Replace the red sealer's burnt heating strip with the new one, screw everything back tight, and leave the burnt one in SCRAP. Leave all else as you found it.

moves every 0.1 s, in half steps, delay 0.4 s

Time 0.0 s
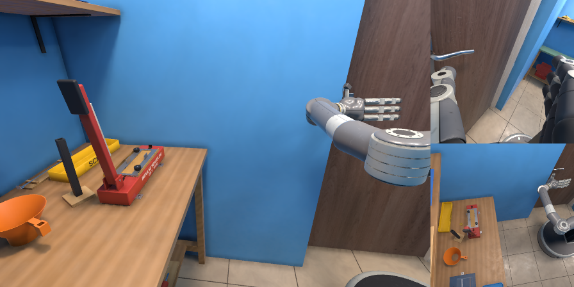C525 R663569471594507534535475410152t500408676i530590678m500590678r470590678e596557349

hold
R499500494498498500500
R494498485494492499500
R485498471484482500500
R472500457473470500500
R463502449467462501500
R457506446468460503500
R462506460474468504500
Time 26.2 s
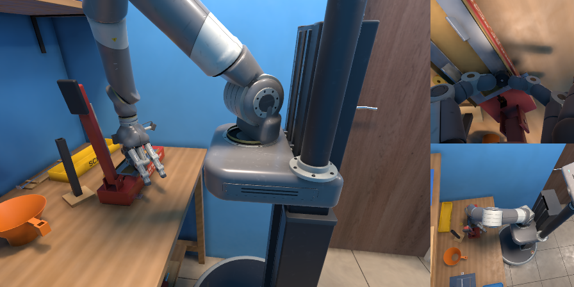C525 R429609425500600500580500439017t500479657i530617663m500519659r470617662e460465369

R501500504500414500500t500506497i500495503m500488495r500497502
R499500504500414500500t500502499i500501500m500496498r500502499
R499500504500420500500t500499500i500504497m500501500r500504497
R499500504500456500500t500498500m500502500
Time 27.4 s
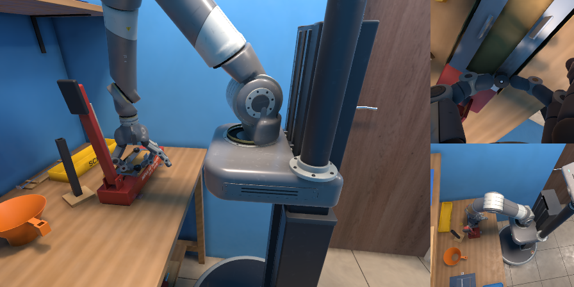C525 R430609426500600500594500535025t500475657i530608669m500523660r470609667e465459383

R500500500500600500500t500509496i500507494m500486493r500507496
R498500500500560500500t500514492i500497502m500477486r500495504
R498500500500520500500t500517491i500492506m500474484
Rt500515492i500492506m500476486r500492506
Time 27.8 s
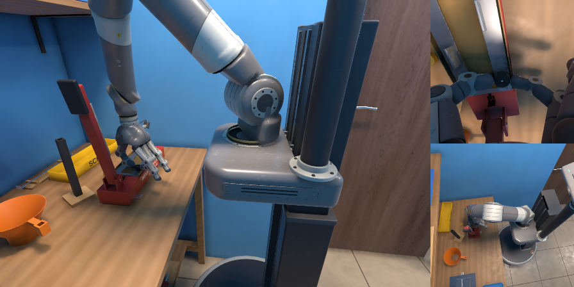C525 R430609425500600500589500454025t500475657i530612667m500523660r470612666e461463372

Rt500515493i500492506m500476487r500492505
R500502500500492500500t500513494i500492505m500478489r500492505
R500502500500460500500t500512494i500492505m500480490r500492505
R500502500500428500500t500511495i500492505m500482491r500492505
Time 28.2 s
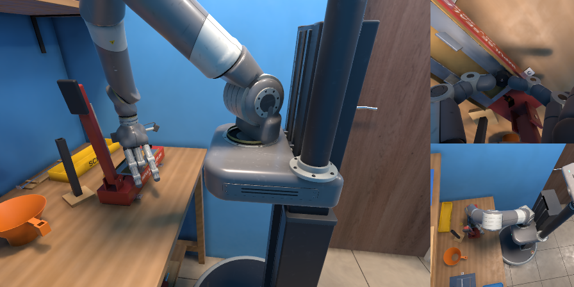C525 R430609425500600500556500417018t500478656i530618663m500519658r470617663e459468365

R500502502500414500500t500509495i500492505m500484492r500492505
R500502502500410500500t500508496i500492505m500485493r500492504
R500502502500408500500i500494503m500486494r500491504
R500502502500410500500t500507496m500487494r500493503
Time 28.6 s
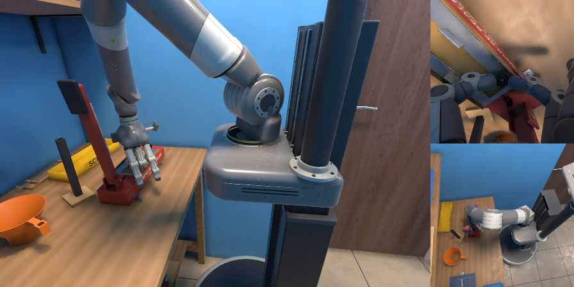C525 R429609425500600500567500425017t500479657i530608669m500519659r470608669e459466367

R501502504502410500500t500507497m500488495e515482546
R501502504502410500500t500505498i500499500m500491496r500499501
R501502504500410500500t500502499i500501500m500497499r500501500
R499504504500418500500t500499500m500501500r500502499
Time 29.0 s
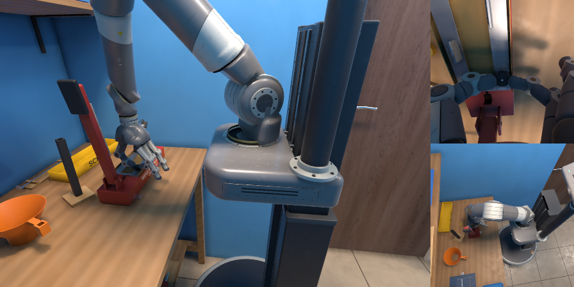C525 R430609425500600500597500474017t500479657i530600674m500519659r470600674e463461376

R499504504500452500500t500498500i500501500m500502500
R500502502500496500500t500497500m500503500
R502502500500548500500t500497500m500503500
R502502500498588500500
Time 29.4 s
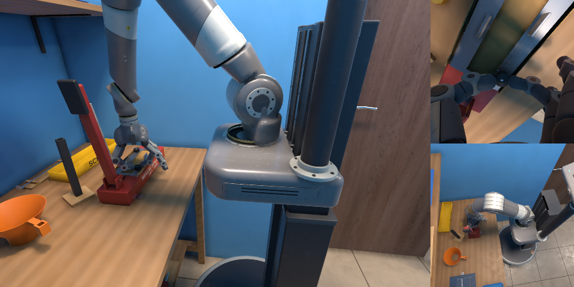C525 R430609426500600500591500541018t500478657i530597675m500519659r470595676e466458384

R500500498498606500500t500498500m500501500
R500500498500608498500
R500500498500608500500i500501499r500502499
R500500498500608500500t500505501i500526482m500497501r500528482
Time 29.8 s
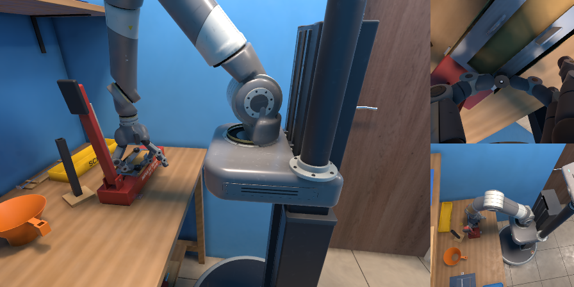C525 R430609426500600500580500559023t500476657i530598675m500522659r470597675e466458385

R500500500500608500500m500496501
R498500498500598500500m500496501e484528452
R500500498500556500500t500502499i500507494m500495497r500506495
R502502500500508500500t500508495i500498502m500484490r500497502
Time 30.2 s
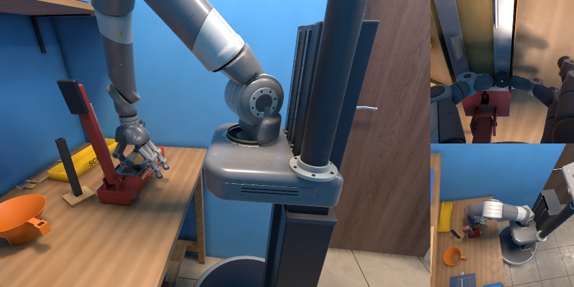C525 R429609426500600500596500473026t500474657i530598675m500523659r470597675e462462375

R502502502500460500500t500514491i500493506m500475484r500493506
R502500502502426500500t500514492m500477486r500492506
R503498504500414500500t500514493i500492506m500477487r500492506
R503498504500414498500t500513494i500492506m500478489r500492506
